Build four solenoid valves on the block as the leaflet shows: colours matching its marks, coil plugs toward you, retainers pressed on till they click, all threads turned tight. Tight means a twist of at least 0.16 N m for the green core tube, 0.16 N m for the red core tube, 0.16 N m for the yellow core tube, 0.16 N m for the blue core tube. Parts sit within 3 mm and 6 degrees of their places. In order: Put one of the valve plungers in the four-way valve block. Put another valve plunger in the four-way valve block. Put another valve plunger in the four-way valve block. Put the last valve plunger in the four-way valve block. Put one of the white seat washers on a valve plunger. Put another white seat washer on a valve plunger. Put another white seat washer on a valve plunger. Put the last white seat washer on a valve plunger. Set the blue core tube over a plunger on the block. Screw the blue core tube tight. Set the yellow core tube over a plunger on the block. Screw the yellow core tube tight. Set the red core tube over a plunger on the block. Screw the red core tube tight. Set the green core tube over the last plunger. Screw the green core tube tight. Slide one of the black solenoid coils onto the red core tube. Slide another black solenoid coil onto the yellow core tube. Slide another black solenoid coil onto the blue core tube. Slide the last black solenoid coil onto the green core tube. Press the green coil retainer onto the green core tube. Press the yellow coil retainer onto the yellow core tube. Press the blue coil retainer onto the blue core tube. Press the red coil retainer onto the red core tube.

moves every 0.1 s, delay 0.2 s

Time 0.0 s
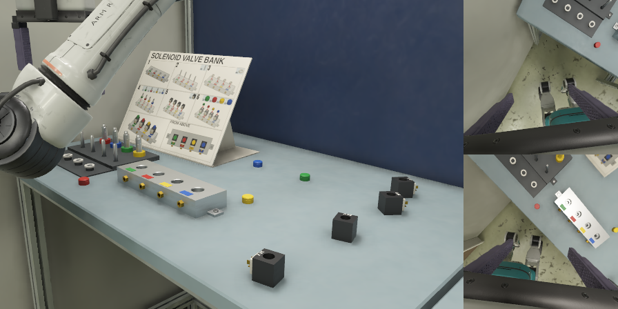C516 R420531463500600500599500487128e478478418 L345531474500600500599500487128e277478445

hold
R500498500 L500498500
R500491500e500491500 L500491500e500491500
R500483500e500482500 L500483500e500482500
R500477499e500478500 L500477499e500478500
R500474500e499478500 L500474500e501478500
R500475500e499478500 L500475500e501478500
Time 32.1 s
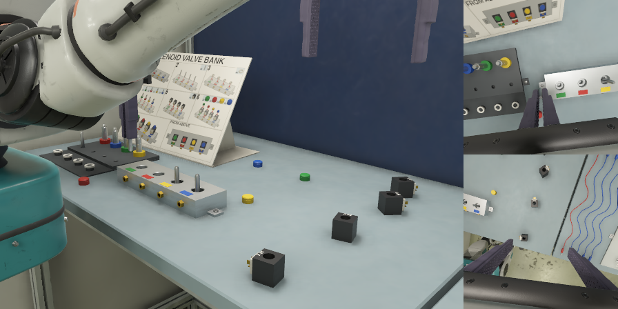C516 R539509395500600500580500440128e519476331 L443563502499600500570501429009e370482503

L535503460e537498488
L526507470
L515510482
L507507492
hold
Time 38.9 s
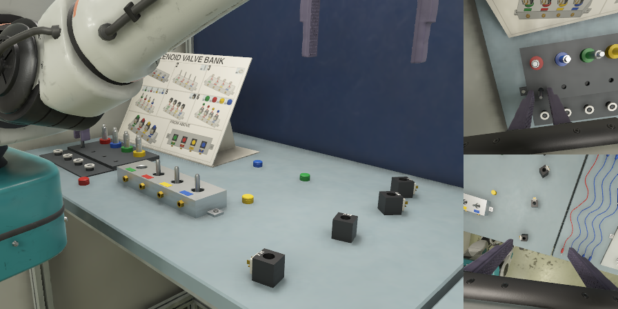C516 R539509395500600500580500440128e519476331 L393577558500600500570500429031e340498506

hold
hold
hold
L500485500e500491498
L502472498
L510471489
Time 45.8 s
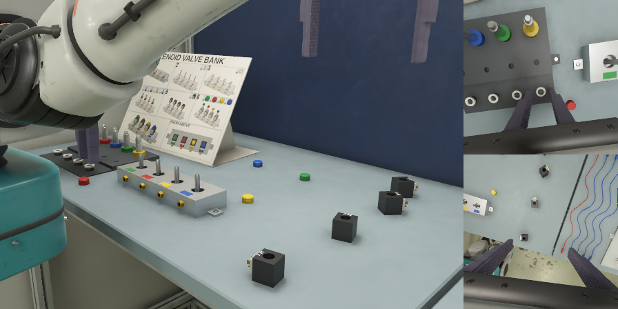C516 R539509395500600500580500440128e519476331 L412580513500600500570500429040e340493505

L500506500
hold
hold
L500500500500500500480
hold
hold
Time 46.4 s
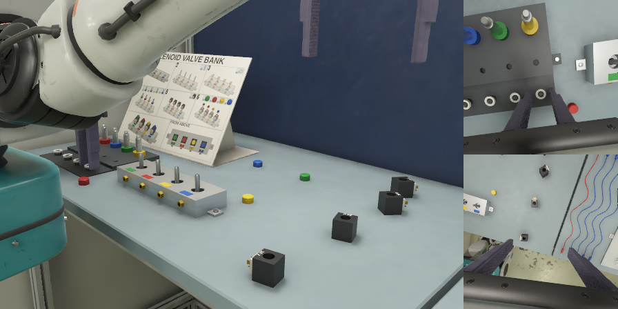C516 R539509395500600500580500440128e519476331 L412583513500600500570500429040e340494505

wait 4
L500500500500500500495
hold
hold
L500488500
L501476499e497488496
L507470494
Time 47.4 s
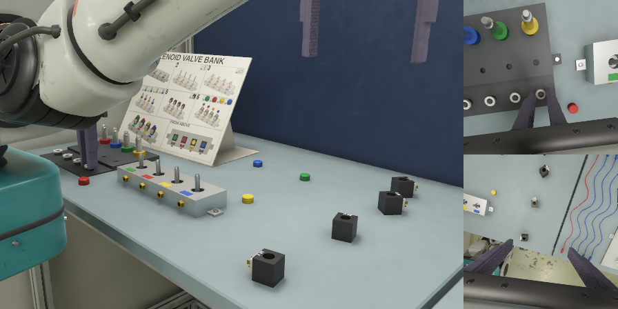C516 R539509395500600500580500440128e519476331 L411583513500600500570500429023e340493505

L515471488500500500500
L527478480
L536485473
L541490469e542486500
L542492468e543486497
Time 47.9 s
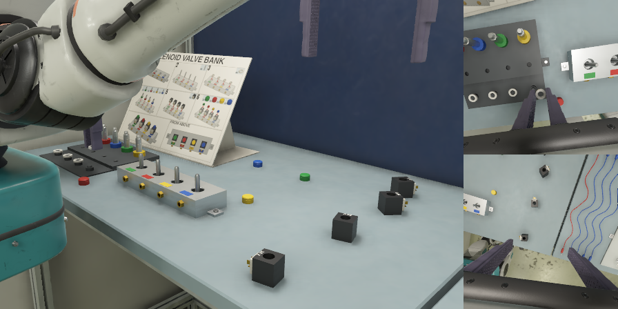C516 R539509395500600500580500440128e519476331 L420569506500600500570500429023e349485504

L541493468e542490496
L541494468e543492494
L542495468e544494491
L542496468e544496488
L542496468e543498486
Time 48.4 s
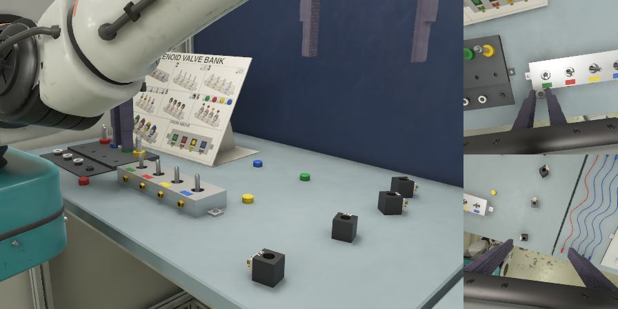C516 R539509395500600500580500440128e519476331 L443565489499600500570501429023e374480501

L541497468e543499483
L541497468e542500480
L542498468e541502478
L542499469e540505476
L539502470e537508475
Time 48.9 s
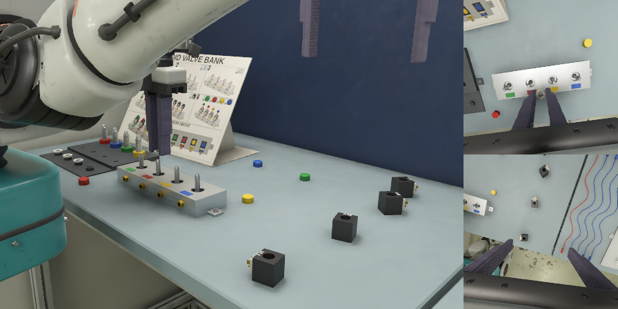C516 R539509395500600500580500440128e519476331 L466563472499600500570501429023e399480491

L530506477e527508480
L519510486
L508507495
hold
L500500501
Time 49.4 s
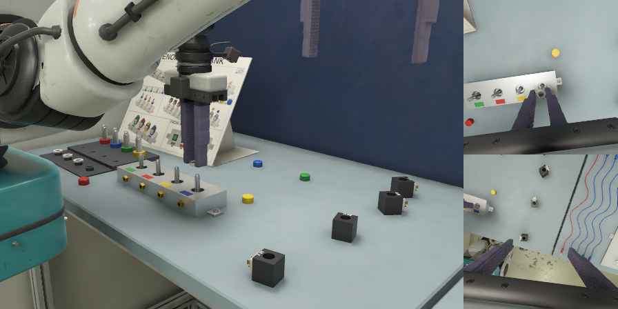C516 R539509395500600500580500440128e519476331 L482566460499600500570500429023e412484482

hold
L500501500
L499504500
L499508499
L500513500
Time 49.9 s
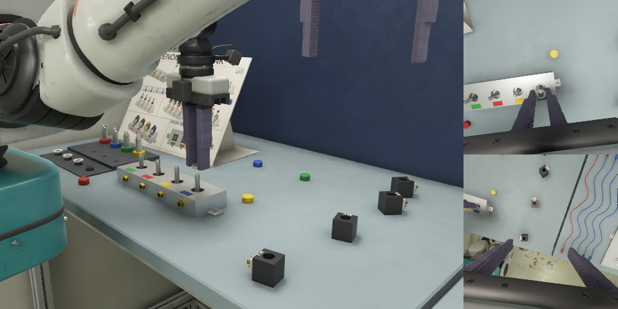C516 R539509395500600500580500440128e519476331 L482566460500600500570500429023e412484482

L500516500
L500517500
L500516500
L500513500
L500509500
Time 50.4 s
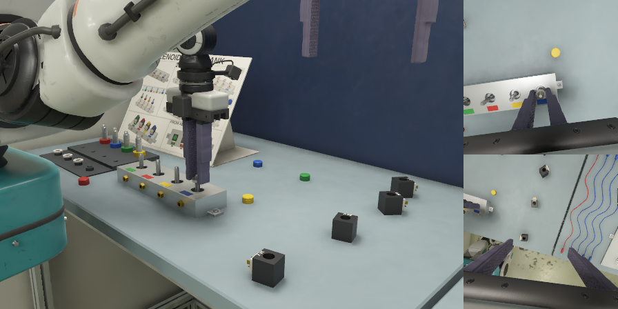C516 R539509395500600500580500440128e519476331 L482575460500600500570500429023e413488483

L500505500
hold
hold
L500500500500500500510
hold
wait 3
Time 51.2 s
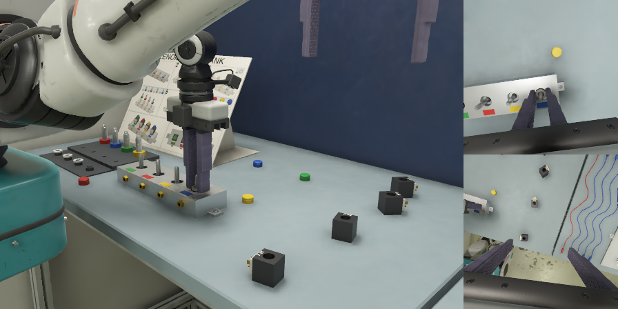C516 R539509395500600500580500440128e519476331 L482577460500600500570500429023e414490483

hold
hold
hold
L500480500e497488498
L498463501500500500507e492479498
